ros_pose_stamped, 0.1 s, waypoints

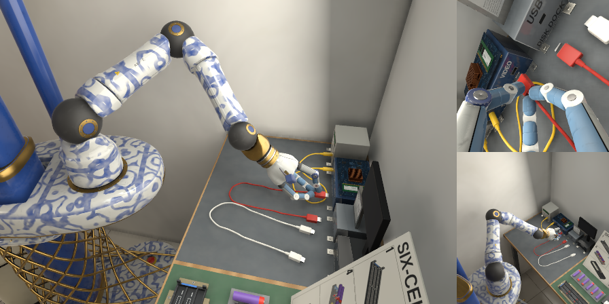R 642 -85 35, 72 -23 -65, -62 20 -76, 8, tips 0 -21 147, 7 -1 142, -8 -1 143. Base. Camera 392 -667 651, 4 79 -62, 100 -8 -4
pose: {position: {x: 0.6424, y: -0.0854, z: 0.0350}, orientation: {x: -0.536, y: 0.735, z: -0.336, w: 0.246}}
gripper: {position: 0.0078}
thumb: {thumb_x: 0.0000, thumb_y: -0.0208, thumb_z: 0.1466}
index: {index_x: 0.0066, index_y: -0.0009, index_z: 0.1419}
middle: {middle_x: -0.0082, middle_y: -0.0008, middle_z: 0.1428}
base: {forward: 0.0000, left: 0.0000, turn_left: 0.000}

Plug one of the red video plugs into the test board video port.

pose: {position: {x: 0.6452, y: -0.0883, z: 0.0358}, orientation: {x: -0.539, y: 0.733, z: -0.328, w: 0.255}}
gripper: {position: 0.0053}
thumb: {thumb_x: 0.0000, thumb_y: -0.0210, thumb_z: 0.1467}
index: {index_x: -0.0055, index_y: -0.0016, index_z: 0.1352}
middle: {middle_x: 0.0039, middle_y: -0.0012, middle_z: 0.1366}
base: {forward: -0.0002, left: 0.0000, turn_left: 0.000}
